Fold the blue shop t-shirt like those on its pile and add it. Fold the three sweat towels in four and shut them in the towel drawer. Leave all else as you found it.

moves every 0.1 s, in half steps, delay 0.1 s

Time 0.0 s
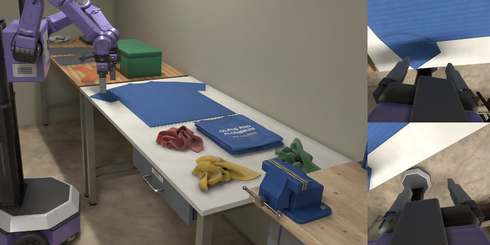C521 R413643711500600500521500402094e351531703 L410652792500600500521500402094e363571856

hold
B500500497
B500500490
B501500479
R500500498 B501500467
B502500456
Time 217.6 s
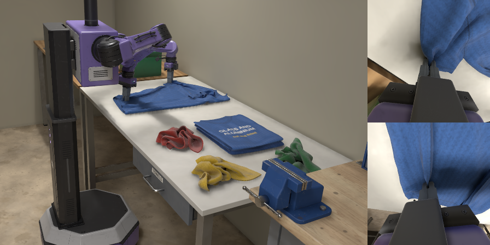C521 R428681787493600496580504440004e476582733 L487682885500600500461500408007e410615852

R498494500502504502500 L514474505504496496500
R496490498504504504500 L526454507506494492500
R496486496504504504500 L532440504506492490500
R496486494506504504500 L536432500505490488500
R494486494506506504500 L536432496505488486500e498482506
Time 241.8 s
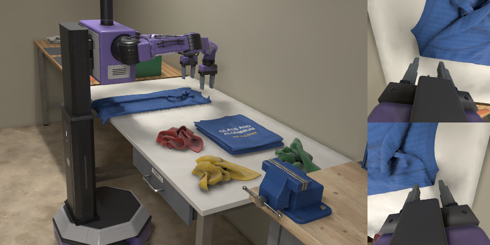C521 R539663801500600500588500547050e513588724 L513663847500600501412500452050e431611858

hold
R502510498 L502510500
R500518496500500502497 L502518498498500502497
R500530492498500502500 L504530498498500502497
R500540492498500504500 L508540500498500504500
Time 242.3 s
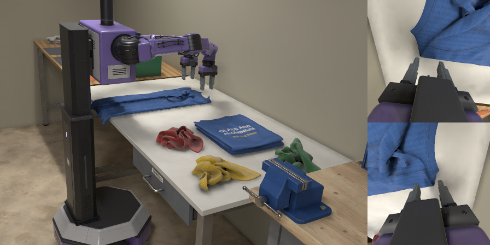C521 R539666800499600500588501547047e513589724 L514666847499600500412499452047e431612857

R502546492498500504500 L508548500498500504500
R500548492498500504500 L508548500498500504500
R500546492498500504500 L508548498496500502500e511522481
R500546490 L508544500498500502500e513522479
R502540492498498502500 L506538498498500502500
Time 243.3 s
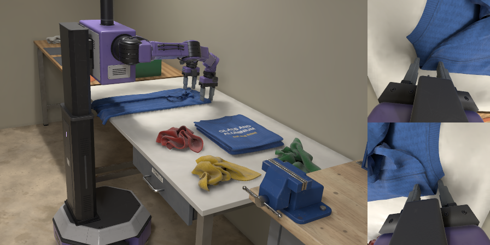C521 R539680798495600498588505547047e512597726 L516680847496600498412495452047e435617852

R500500500500500500508
R500500500500500500490
hold
R500498500500500500505
hold
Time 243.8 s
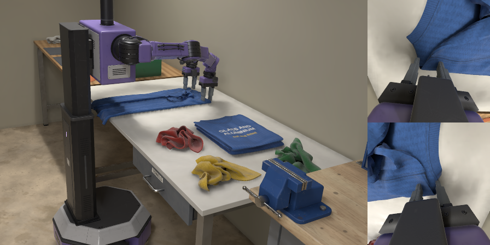C521 R539680798495600498588505547046e512597726 L516680847496600498412495452047e435617852

hold
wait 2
R498502498 L500502500
R496510498 L498510498
R494516496 L496516498
R496516498 L496516498
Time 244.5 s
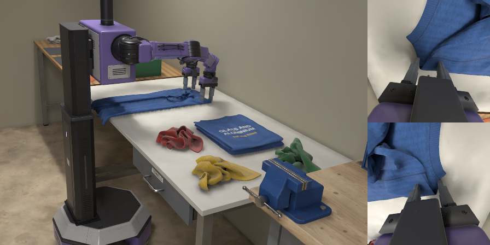C521 R539681798495600498588505547046e512597726 L516681847496600498412495452047e435617852

R498512498 L498512500498500500497
R500508500 L500510500
R498508498 L500510498
L500510498
R500506498
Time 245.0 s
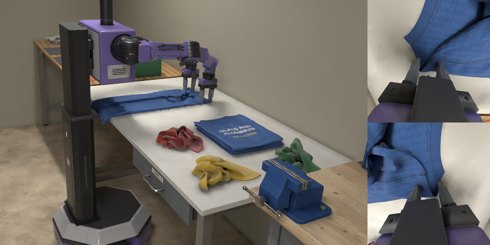C521 R539682798496600498588505548046e512598725 L516682847496600497412495452044e435618852

R500506500498500500497 L500508500
R500506500498500500496 L500506500500500502503
R500506500498500502510
R500506500498500502497 L500506500500500502496
R498506498 L500508498
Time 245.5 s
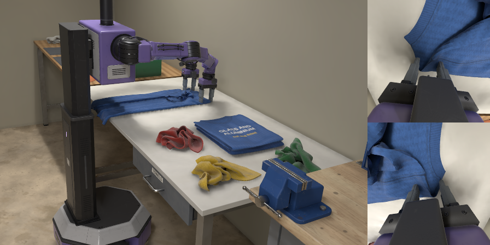C521 R539682797496600498588505547039e512598726 L516682847495600497412494452041e435618851

R496506498500500500496 L498506498500500500495
L496506498
R496506498500500500495 L496508498500500500495
R496506496 L496508498
R496506496498500502495 L496506498500500500496
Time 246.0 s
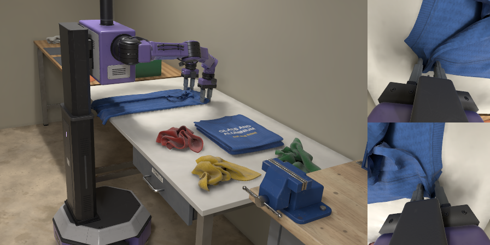C521 R538682797496600498588505547031e513597725 L515682846496600497412495452031e435618852

R496506496 L494506498
R496506498498500500495 L494508498500500500495
R494506498
R496508498500500500495 L496508498500500500495
R494506498 L496508498
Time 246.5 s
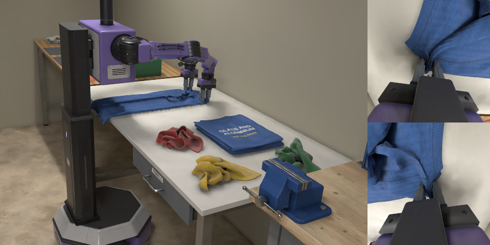C521 R537682797496600497588505547018e513597725 L514682846496600497412495452018e434618853

R496508498500500500495 L496508498500500502495
R494506496 L494508498
R496508496500500500495 L494508498500500502495
R494508496
R496508498500500500495 L496508498500500500497
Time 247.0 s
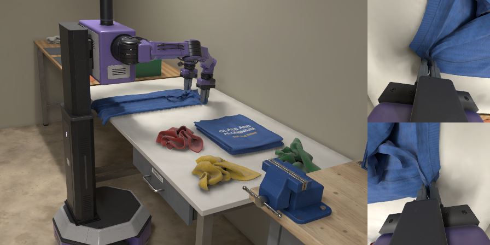C521 R536682796496600498588505547011e513596723 L513682845495600497412494452010e433618853

R496506498 L496508498
R496506498 L494508498
R494508498 L494508498
L494508496
R496506498 L496508498
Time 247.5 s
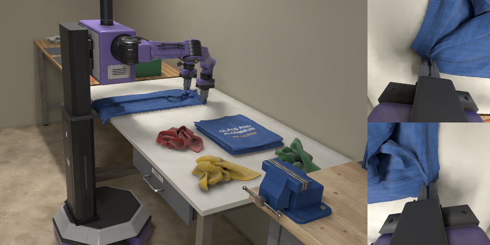C521 R535682796496600498588504547007e514595723 L512682845496600497412495452008e432618854

hold
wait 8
L498506500
R498498496 L492496494502502500500
R494486494500498498500 L484484491504502498500
R488470491502498496500 L473468485504502494500
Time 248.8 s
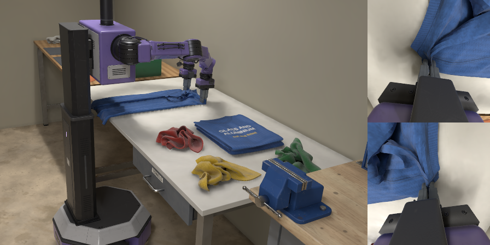C521 R535682795496600498588505547007e514594722 L512682844496600497412495452007e431618856

R483456489504498494500 L465454480506500492500
R477448485504500492500 L459446478506500492500e456484536
R471446483504500492500 L457446476506500492500
R467446482504500492500 L457446476504500492500
R463446480506500492500e504448462 L457446478504500492500
